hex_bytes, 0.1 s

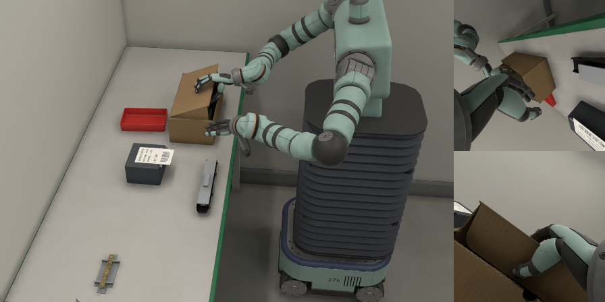R -77 1140 1676, -62 76 -17, -78 -62 8, 49, tips 13 7 105, 18 68 105, 4 70 105. L -57 1137 1461, -93 37 9, -19 -24 -95, 22, tips 12 -22 104, 17 -57 105, 3 -57 105. Base. Camera 1270, 0 64 77, 100 0 0

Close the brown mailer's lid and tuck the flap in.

8078057E192C80386F6917F37E680080080D80080380C80381A83585E80C8318F08778008268008007DA8008007DA800800800800
